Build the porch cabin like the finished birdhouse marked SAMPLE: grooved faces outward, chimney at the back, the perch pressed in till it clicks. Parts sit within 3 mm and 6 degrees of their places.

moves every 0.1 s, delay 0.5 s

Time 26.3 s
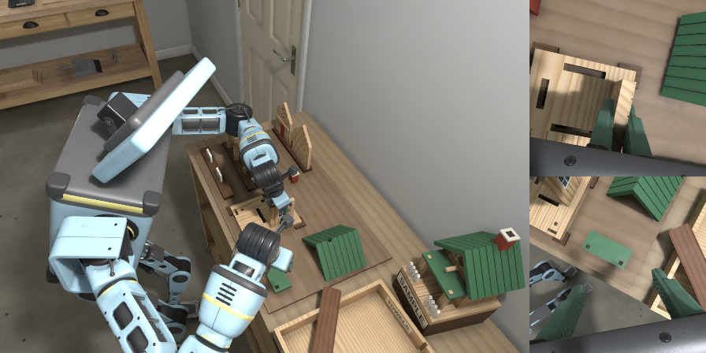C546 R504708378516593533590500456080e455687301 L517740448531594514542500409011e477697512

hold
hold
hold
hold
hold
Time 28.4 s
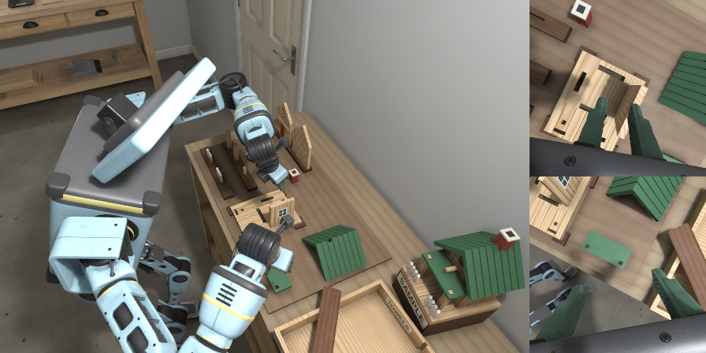C546 R504708378516593534590500456080e455687301 L510716461525594522568499427031e473667521

L488500559501477500500e471495534
L487498558501478500500e471501532
L487500557500478500505e470506531
L487501558500478500500e469508528
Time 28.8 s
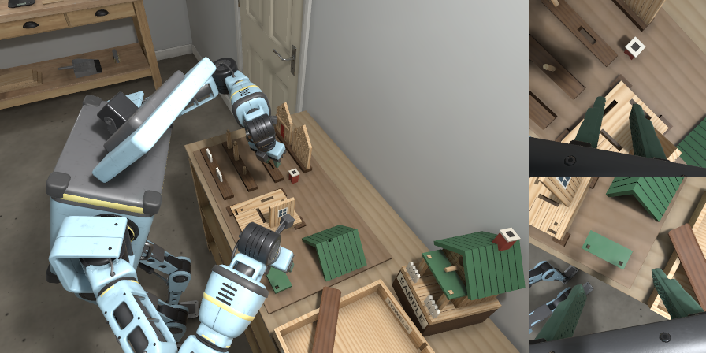C546 R504708378517593534590500456080e455687301 L505716486517594529588499453035e463665539

L488502558501478500500e470508525
L488506556501477500500e472510522
L487512554501477500500e473512520
L488518548501479500500e477512516
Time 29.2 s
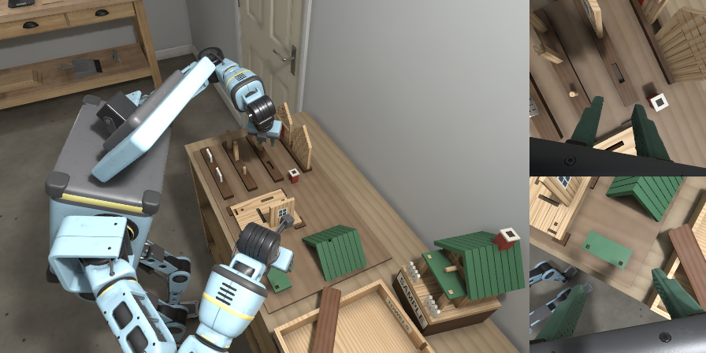C546 R504708378516593533590500456080e455687301 L500716511506594533599499485040e451665553

L490521541501481500503
L493519530501485500500
L496515519501490500500
L498509509
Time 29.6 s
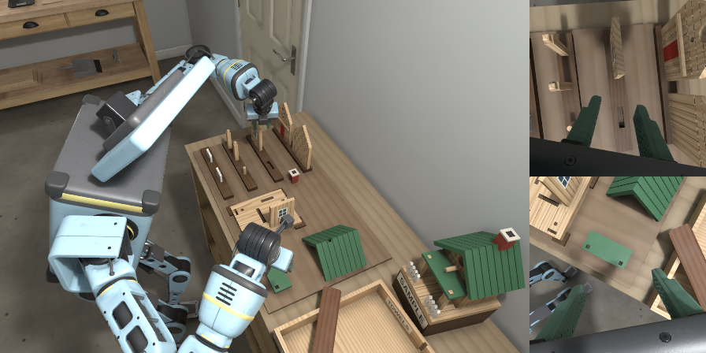C546 R504709378516593533590500456080e455687301 L495719535495594533598499519040e438670564

L499503503500499500500
hold
hold
hold
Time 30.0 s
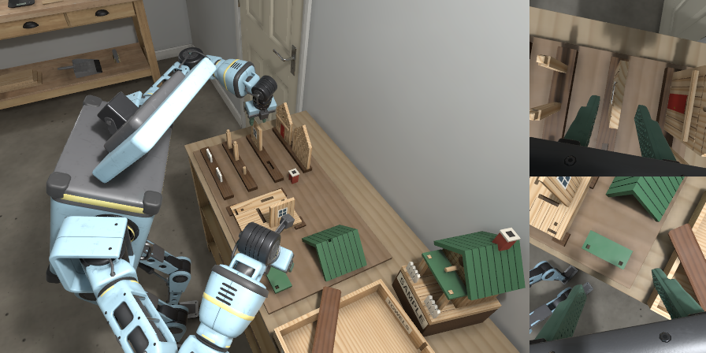C546 R504708378517593533590500456080e455687301 L492727549487594531591499540043e432674568

hold
L499506501
L498514502500500499492
L497520504
L497522506500500499488
L497520506
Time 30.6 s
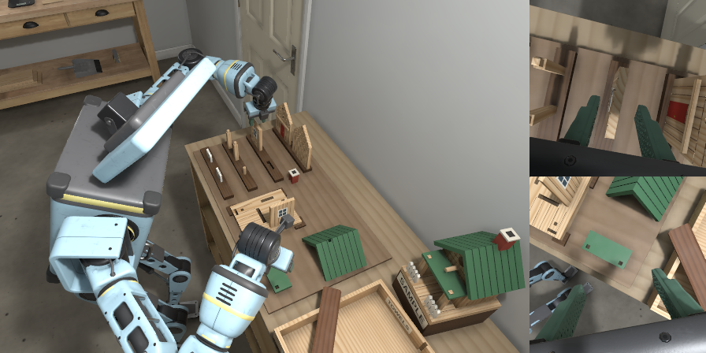C546 R504708378516593533590500456080e455687301 L492728550487594531591499541043e432674568

L497515505
L499508502
hold
hold
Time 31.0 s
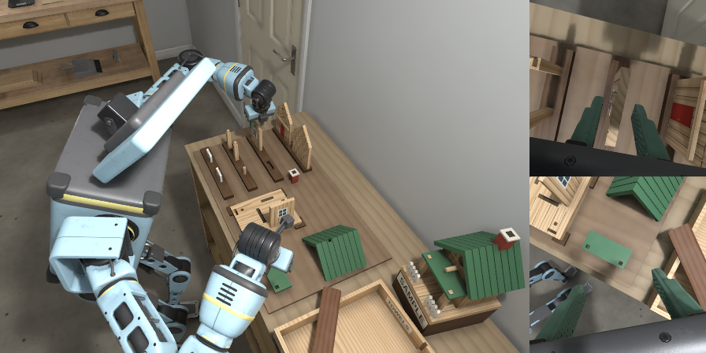C546 R504708378516593533590500456080e455687301 L491734551488594531591498541029e430677569

L500499500499500500474
hold
L500500500500500500500
L500500500
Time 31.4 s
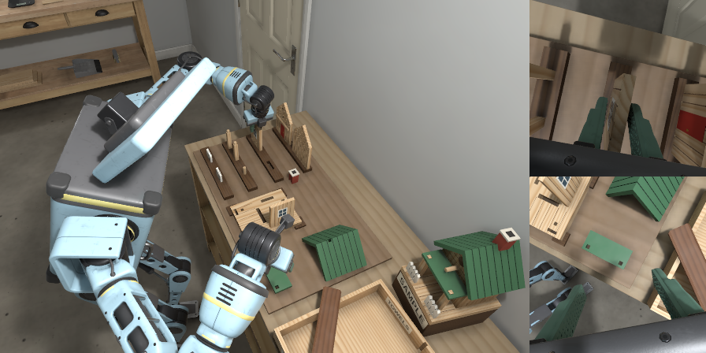C546 R504708378516593533590500456080e455687301 L490740553488594531591498541026e430679569

hold
hold
L500492500
L501482499500501500500
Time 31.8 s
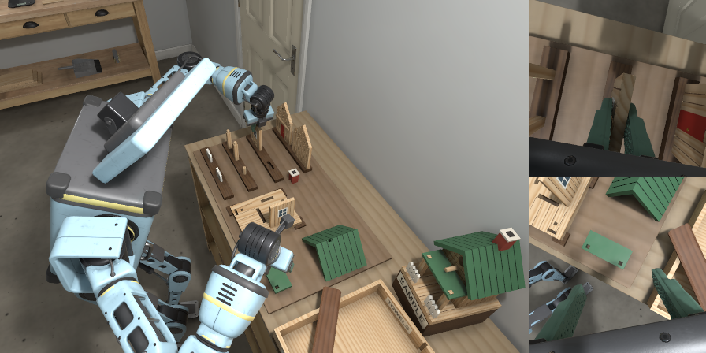C546 R504708378516593533590500456080e455687301 L490739553488594531591498541012e429679569

L503475490500506500500
L505475478500512500500e507487496
L508484462500522501500
L510495450500529501500
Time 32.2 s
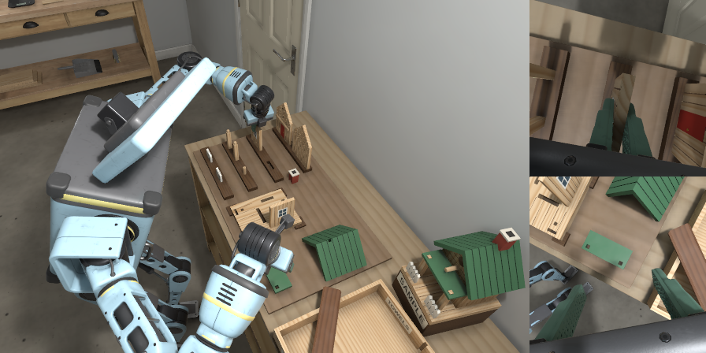C546 R504708378516593533590500456080e455687301 L490739553488594531591498541011e429679569

L512501445500532501500
L512501443500533501500e527491484
L511501443499534501500
L511500443499533500500
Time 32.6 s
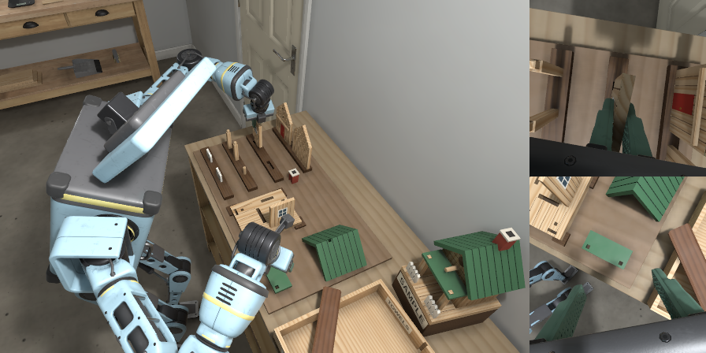C546 R504708378516593533590500456080e455687301 L492729544494594533597498524011e432674568

L511501442499533500500
L512501442500533500500e529495475
L511501442500533500500e528493472
L511501443500532500500
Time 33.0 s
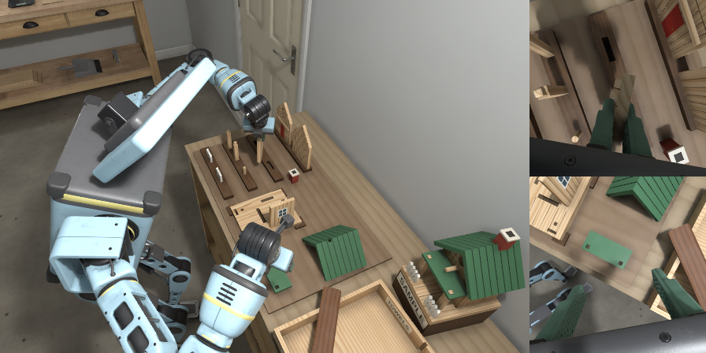C546 R504708378516593533590500456080e455687301 L497729519509594533597500475011e444671560

L510501448499529500500
L507505455499525501500
L505508471500517500500
L502513486500508500500
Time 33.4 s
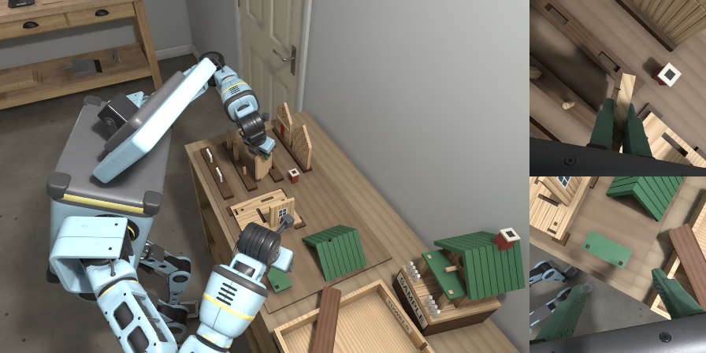C546 R504709378516593533590500456080e455687301 L501730495523594525573500432011e456669549

L501510495499503500500
hold
hold
hold
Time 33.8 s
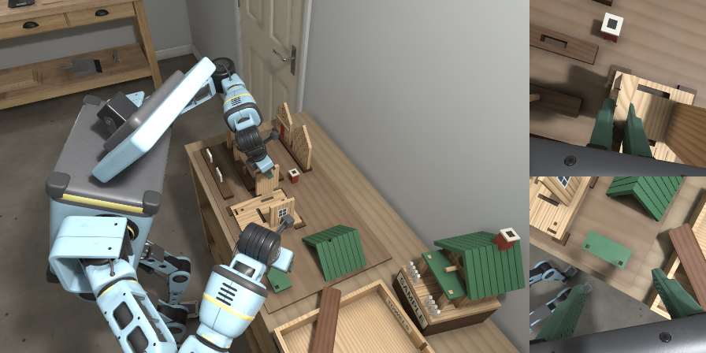C546 R504708378516593533590500456080e455687301 L504731476531594515544500410011e464670539

L499500500
L499500499
L499501499500499500500
L499503499
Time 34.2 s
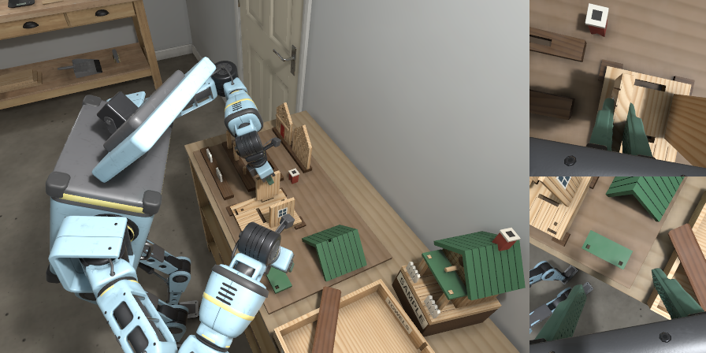C546 R504708378516593533590500456080e455687301 L504734474531594514541500409011e465671539

L499504500
L500504500
L500504500
L500505500e500499501
L500505500
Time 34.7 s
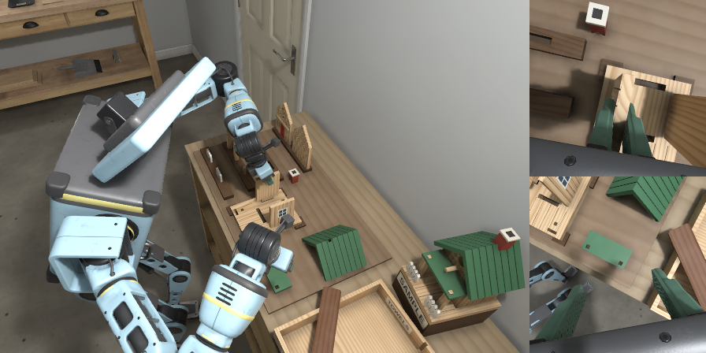C546 R504708378516593533590500456080e455687301 L504734474531594514542500409011e465671538

L500504500
L500504500
L500505500
L500503500
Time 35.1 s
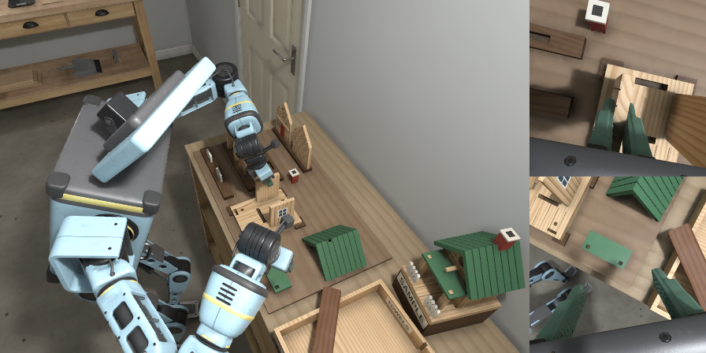C546 R504708378516593533590500456080e455687301 L504737474531594514542500409011e465672538

hold
hold
L500501500500500500515
hold
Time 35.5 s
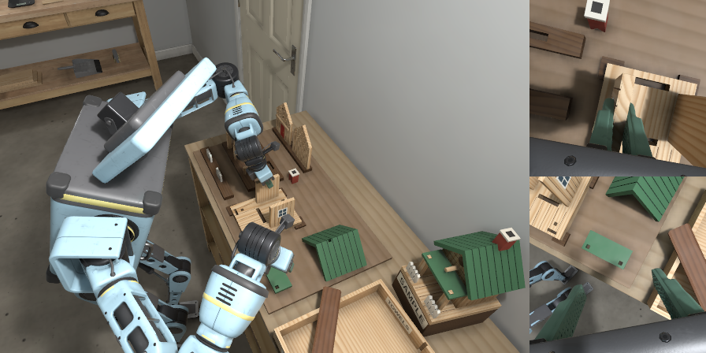C546 R504708378517593533590500456080e455687301 L504739474531594514542500409011e466673538

hold
hold
L500500500
hold
hold
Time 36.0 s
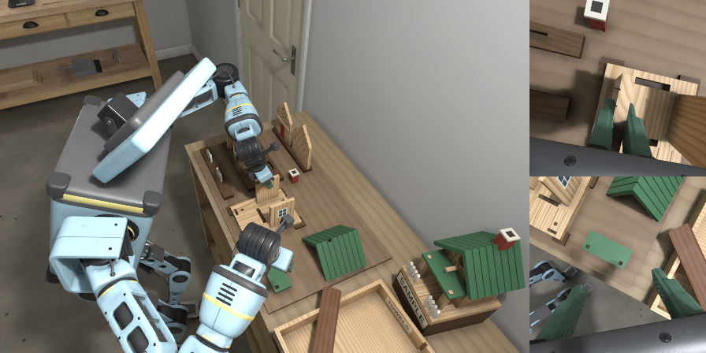C546 R504708378516593533590500456080e455687301 L504739474531594514542500409021e466673538

L497492499
L494482498
L492469498
L494461500
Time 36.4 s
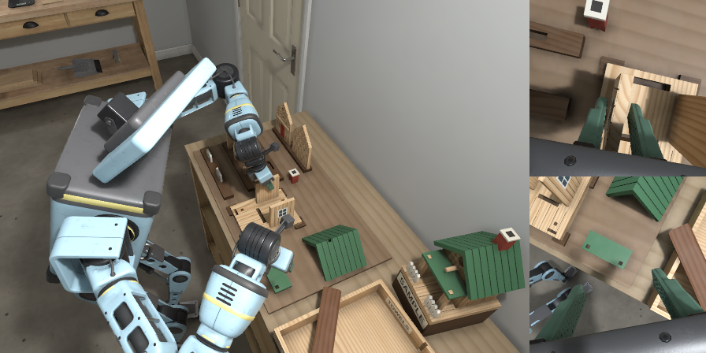C546 R504708378516593533590500456080e455687301 L504739474531594514542500409026e466673538

L506460513e488481510
L519465528500499501500e484484516
L528470537500493500500e484488515
L529476538500486500504
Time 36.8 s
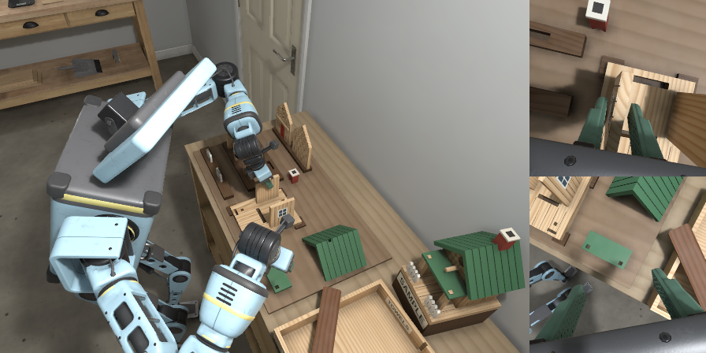C546 R504708378516593533590500456080e455687301 L502734474531594514542500409026e465670538

L522485532500478500500
L515493524500471500500
L511499518501468500500
L510500516501468500505
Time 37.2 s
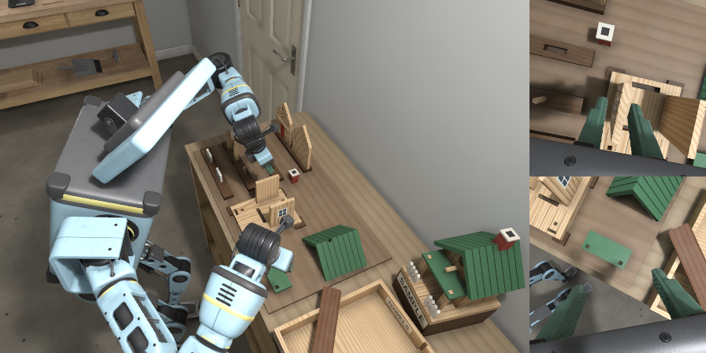C546 R504708378517593533590500456080e455687301 L506717481531594514544499410026e459663544

L510500516501469499500
L509500516500469499500
L508500516500469500500e507499489
L509500515500468500505e507498489
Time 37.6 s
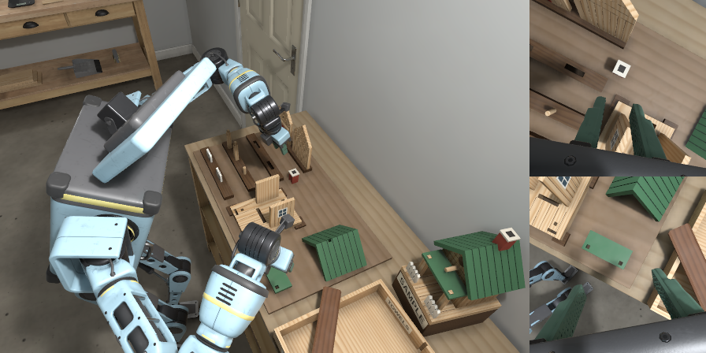C546 R504708378516593533590500456080e455687301 L515712494523594523572499431030e460662543

L510500515501468499500e508499489
L510501517501469500500e507495488
L516501524500470500500e506495488
L523499532500473499500
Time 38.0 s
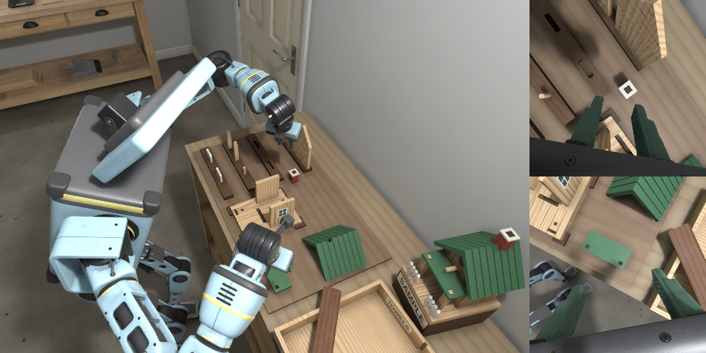C546 R504708378516593533590500456080e455687301 L519712500510594531596499471035e463662538

L526501535500481499500
L527500534500490500503
L522500528501496500500
L515500520
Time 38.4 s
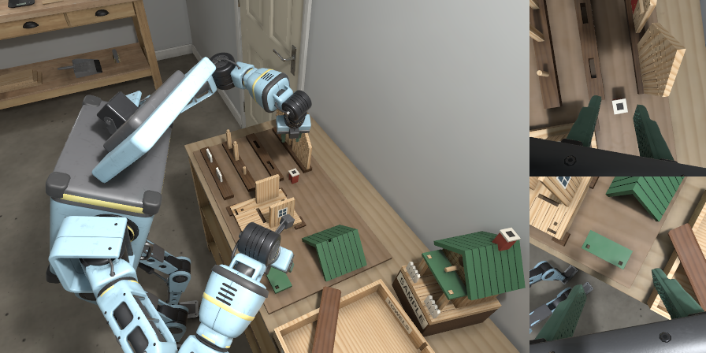C546 R504708378517593533590500456080e455687301 L524712507494594533598500518040e466660533

L508499510
hold
L500500500
hold
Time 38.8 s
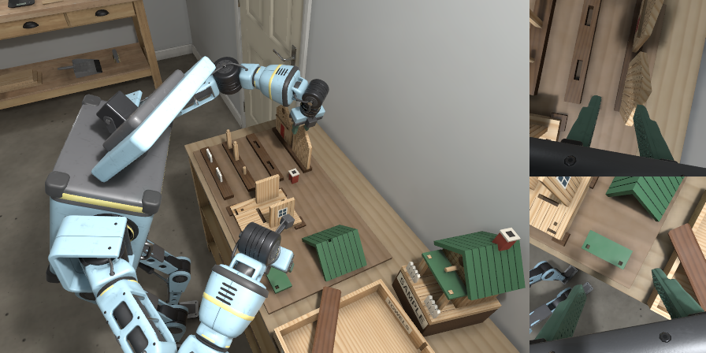C546 R504708378516593533590500456080e455687301 L534712520487595529591500541040e469663528

hold
hold
L499509502
L498519505499501500492
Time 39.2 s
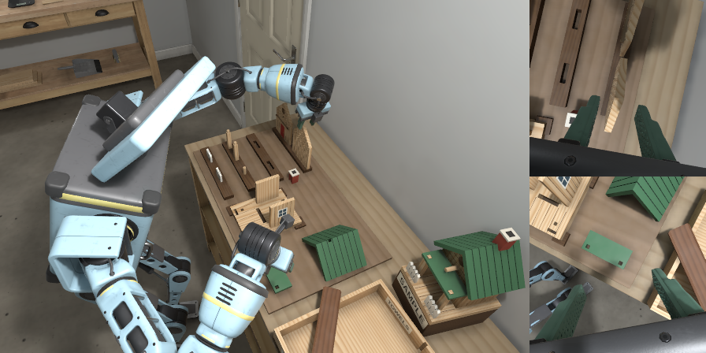C546 R504708378516593533590500456080e455687301 L538712525487594530591499542043e471665525

L497528508
L496530509500500500487
L496527508
L497520506
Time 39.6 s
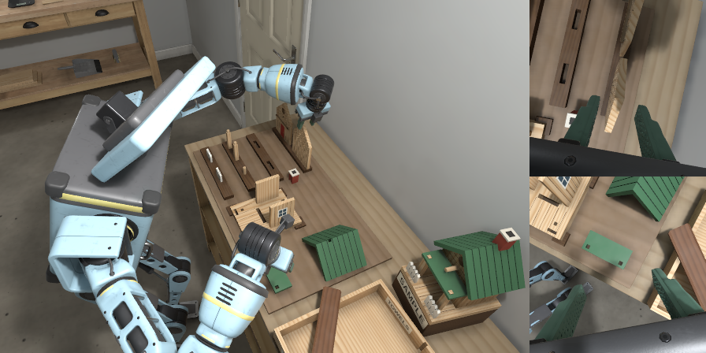C546 R504708378516593533590500456080e455687301 L538713526487594530591499542043e471665525

L499510503
hold
L500500500
L500500500500500500474
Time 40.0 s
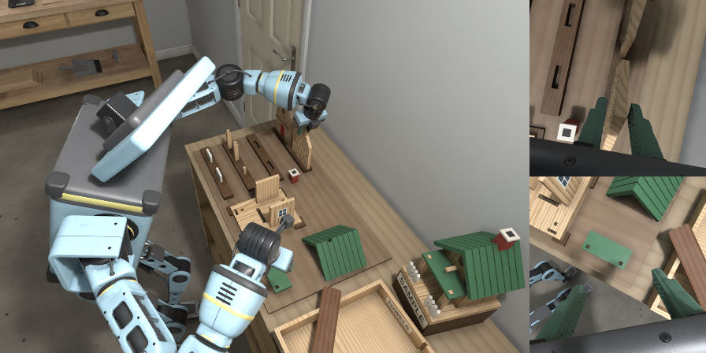C546 R504708378516593533590500456080e455687301 L537725529487594530591499542027e470670530

hold
hold
hold
hold
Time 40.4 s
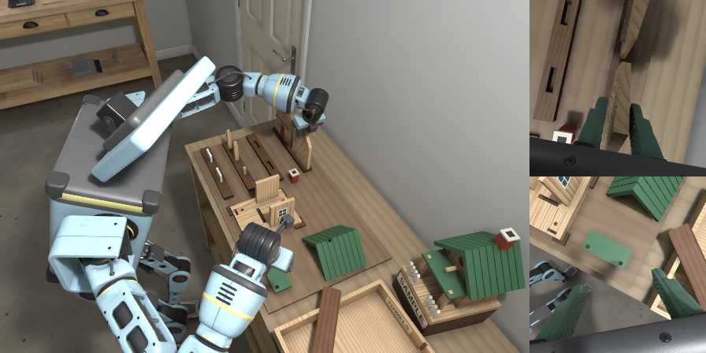C546 R504708378516593533590500456080e455687301 L536728530487594530591499542027e470672531

hold
L500492500
L500483499500501500500
L500473496500505500500
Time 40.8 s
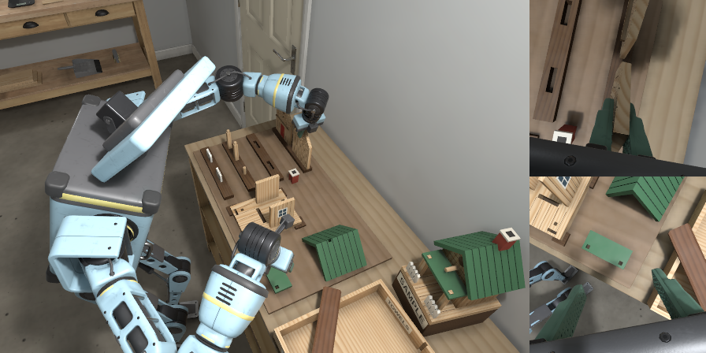C546 R504708378516593533590500456080e455687301 L536728530487594530591499542012e470672531

L499470493500511501500
L499474488500520500500
L499484483500528500500
L499488480500531501500
L499489480499531501500
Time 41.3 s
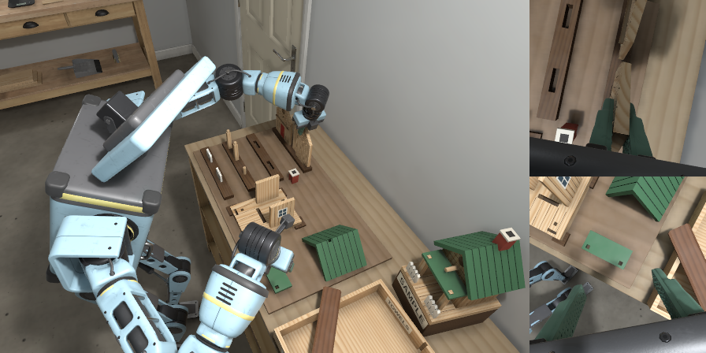C546 R504708378516593533590500456080e455687301 L536723530487594530591499540012e469670531

L499489479499532501500
L499489479500532500500e491490507
L499491478500531500500
L498493478500531501500
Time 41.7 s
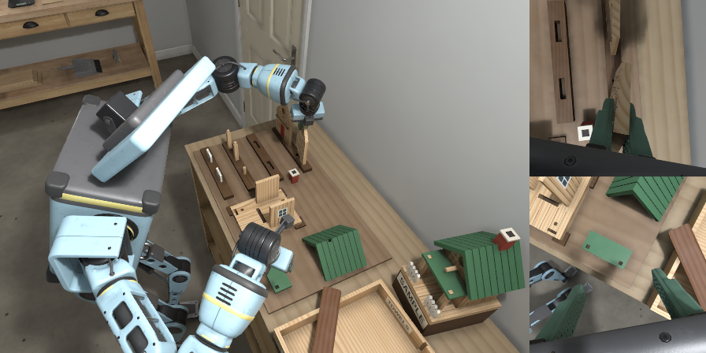C546 R504708378516593533590500456080e455687301 L536713523500594533600500503012e466663534

L499494477499531501500
L498497476499532500500
L497500476500532500500
L497500475500531500500
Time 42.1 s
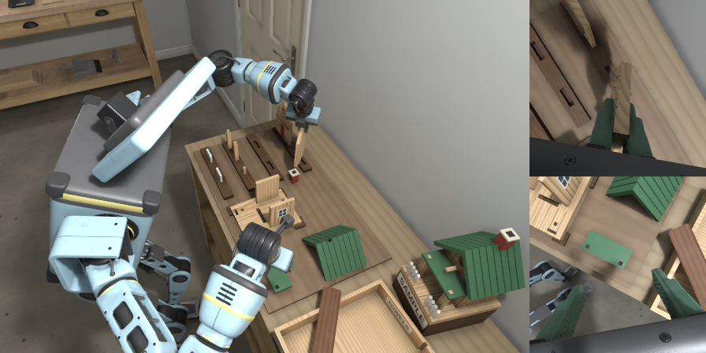C546 R504709378516593533590500456080e455687301 L535709514515594530590500456012e463660537

L497500474500531501500
L497500474499532501500e498501503
L497501475499532500500e498501503
L496501475499531500500
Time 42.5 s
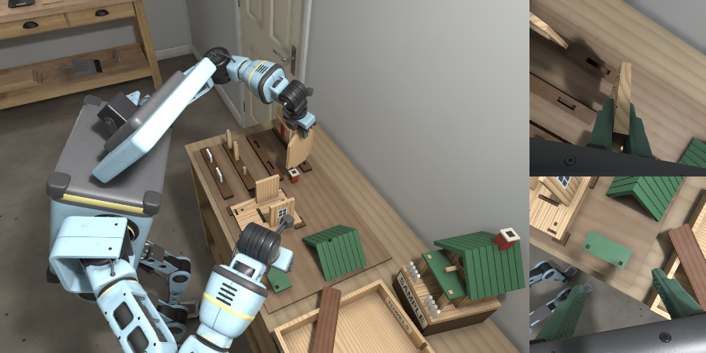C546 R504708378516593533590500456080e455687301 L534707503527594520560500420012e460659541

L495502474500532500500
L495504475500532500500
L495508476500532500500
L495510477499531500500
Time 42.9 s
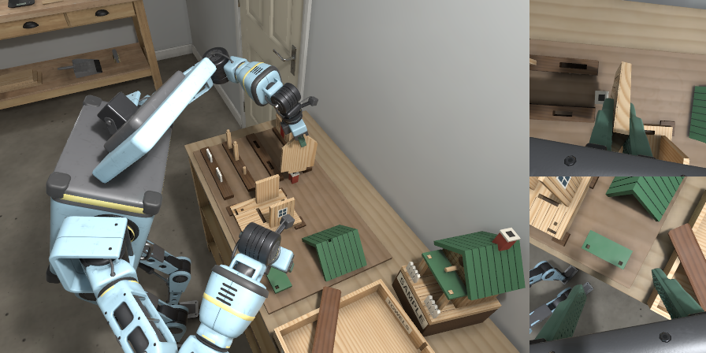C546 R504708378516593533590500456080e455687301 L532707492533594506517500401012e460660542

L495511477499532500500
L495512478499532501500
L495512478500532501500e507510494
L494512478500531500500e507508493
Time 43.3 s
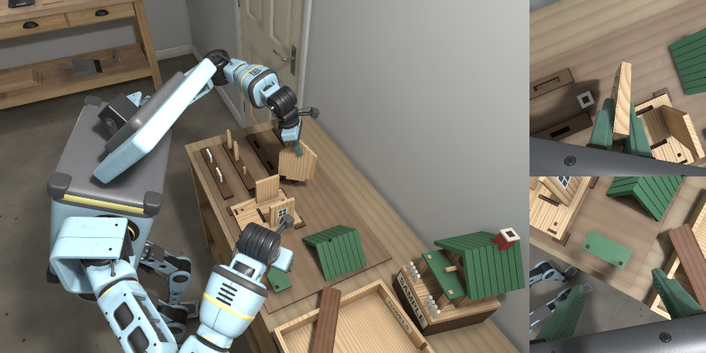C546 R504708378517593533590500456080e455688301 L530709482533594490470500405012e460664543

L492511479499528500500
L490513482499523500500
L488511486500515500500
L487509491500507500500
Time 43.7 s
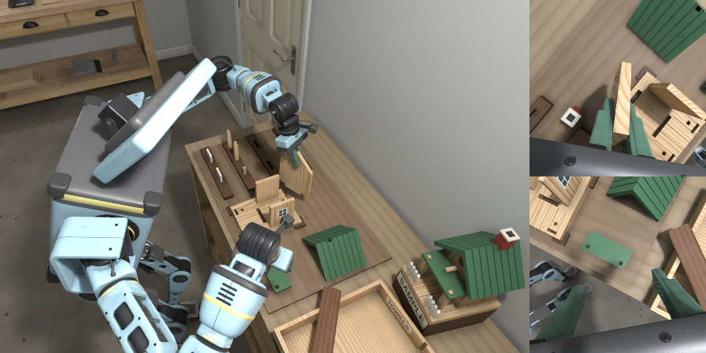C546 R504708378516593533590500456080e455687301 L528714472524594476430500429012e463669541

L492505495
L497502499
hold
hold
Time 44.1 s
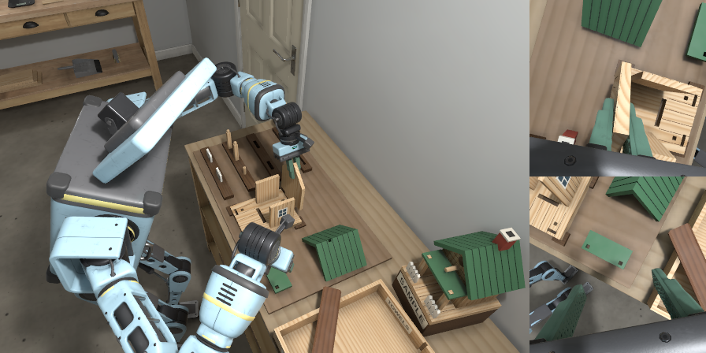C546 R504708378516593533590500456080e455687301 L524720464515594469410500456012e465673539

L499500500
L498501500
L498502500
L498503500500501500500
L498503499
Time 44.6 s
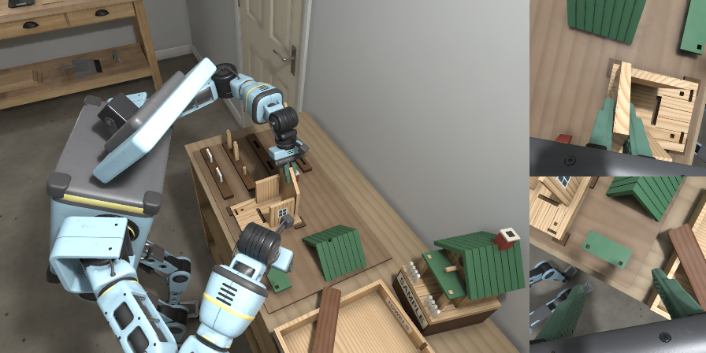C546 R504708378516593533590500456080e455687301 L522721463514594468409500458012e465673539

L499503499
L500504500
L500505500
L500505500
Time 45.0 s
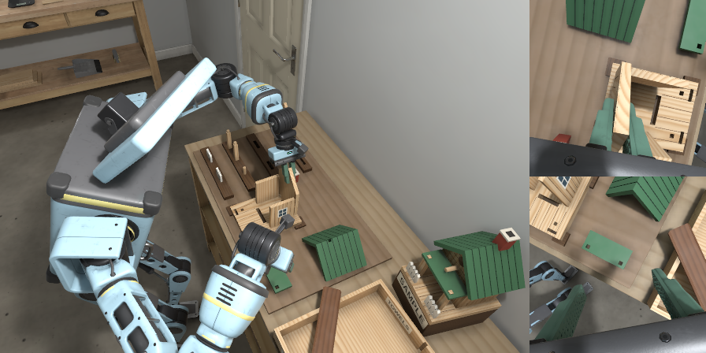C546 R504708378516593533590500456080e455687301 L521722463514594468409500458012e465674540

L500505500
L500504500
L499504500
L499504500
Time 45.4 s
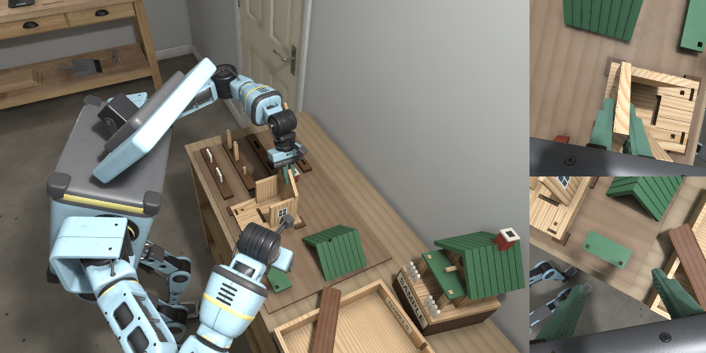C546 R504708378516593533590500456080e455687301 L521724463514594468409500459012e465675540

L500505501
L500504501
hold
hold
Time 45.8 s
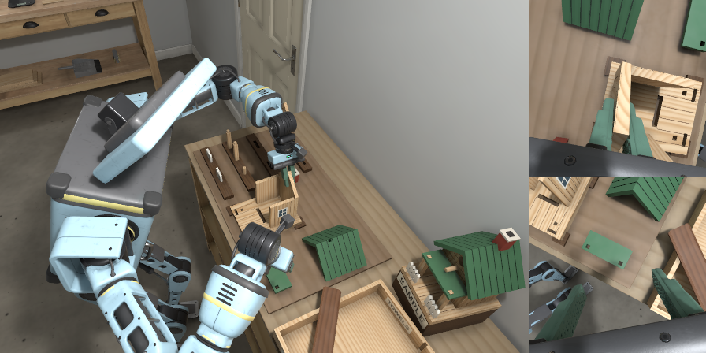C546 R504708378516593533590500456080e455687301 L521726463514594468409500459012e465676540

hold
L500500500500500500500
hold
hold
